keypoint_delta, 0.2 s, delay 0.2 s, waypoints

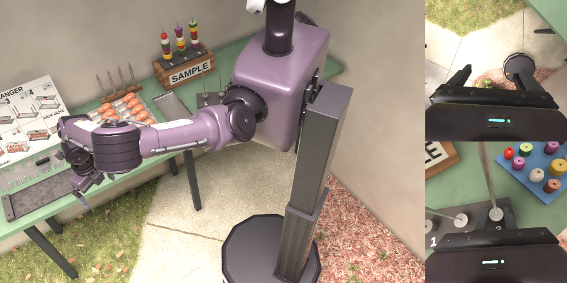R 41 1201 1348, 3 71 71, 100 -1 -4, 32. L -427 952 633, 0 100 0, 50 0 86, 110. Base. Camera 1245, -5 76 65, 100 7 0

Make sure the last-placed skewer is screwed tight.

R482500502565501498501502492 L500500500 B500500500
